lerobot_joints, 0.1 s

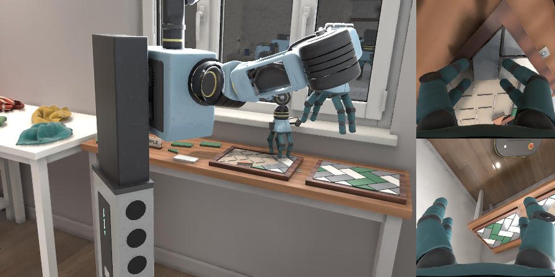R joints -10 106 28 126 114 -95 -48, 353 -312 274, 0 0 -100, 0 100 0, 112, tips 19 -66 131, 19 66 131, -19 66 131, -19 -66 131. L joints 84 15 -102 57 -83 73 -62, 573 84 41, -2 -9 -100, -23 -97 9, 49, tips 19 33 131, 19 -33 131, -19 -33 131, -19 33 131. Torso joints 687. Base. Camera -434 -961 506, 52 81 -28, 85 -53 3
{"right_j1.pos": -9.6, "right_j2.pos": 106.0, "right_j3.pos": 28.4, "right_j4.pos": 126.1, "right_j5.pos": 113.6, "right_j6.pos": -94.9, "right_j7.pos": -47.6, "right_grip.pos": 100, "right_thumb_x.pos": 18.6, "right_thumb_y.pos": -65.9, "right_thumb_z.pos": 131.1, "right_index_x.pos": 18.6, "right_index_y.pos": 65.7, "right_index_z.pos": 131.2, "right_middle_x.pos": -18.6, "right_middle_y.pos": 65.7, "right_middle_z.pos": 131.2, "right_ring_x.pos": -18.6, "right_ring_y.pos": -65.8, "right_ring_z.pos": 131.2, "left_j1.pos": 83.5, "left_j2.pos": 15.2, "left_j3.pos": -101.9, "left_j4.pos": 57.3, "left_j5.pos": -83.3, "left_j6.pos": 72.6, "left_j7.pos": -62.4, "left_grip.pos": 44, "left_thumb_x.pos": 18.5, "left_thumb_y.pos": 32.7, "left_thumb_z.pos": 131.4, "left_index_x.pos": 18.6, "left_index_y.pos": -32.8, "left_index_z.pos": 130.8, "left_middle_x.pos": -18.6, "left_middle_y.pos": -32.9, "left_middle_z.pos": 130.9, "left_ring_x.pos": -18.6, "left_ring_y.pos": 32.6, "left_ring_z.pos": 131.0, "t1.pos": 687.2, "forward.pos": 0.0, "left.pos": 0.0, "turn_left.pos": 0.0}

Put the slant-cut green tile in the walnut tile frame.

{"right_j1.pos": -9.6, "right_j2.pos": 106.0, "right_j3.pos": 28.4, "right_j4.pos": 126.1, "right_j5.pos": 113.6, "right_j6.pos": -94.9, "right_j7.pos": -47.5, "right_grip.pos": 100, "right_thumb_x.pos": 18.6, "right_thumb_y.pos": -65.8, "right_thumb_z.pos": 131.2, "right_index_x.pos": 18.6, "right_index_y.pos": 65.7, "right_index_z.pos": 131.2, "right_middle_x.pos": -18.6, "right_middle_y.pos": 65.7, "right_middle_z.pos": 131.2, "right_ring_x.pos": -18.6, "right_ring_y.pos": -65.7, "right_ring_z.pos": 131.2, "left_j1.pos": 86.3, "left_j2.pos": 20.1, "left_j3.pos": -102.3, "left_j4.pos": 64.8, "left_j5.pos": -82.5, "left_j6.pos": 73.4, "left_j7.pos": -56.0, "left_grip.pos": 44, "left_thumb_x.pos": 18.5, "left_thumb_y.pos": 32.7, "left_thumb_z.pos": 131.4, "left_index_x.pos": 18.6, "left_index_y.pos": -32.5, "left_index_z.pos": 130.8, "left_middle_x.pos": -18.6, "left_middle_y.pos": -32.6, "left_middle_z.pos": 130.9, "left_ring_x.pos": -18.6, "left_ring_y.pos": 33.2, "left_ring_z.pos": 131.0, "t1.pos": 687.5, "forward.pos": 0.0, "left.pos": -0.1, "turn_left.pos": 0.0}
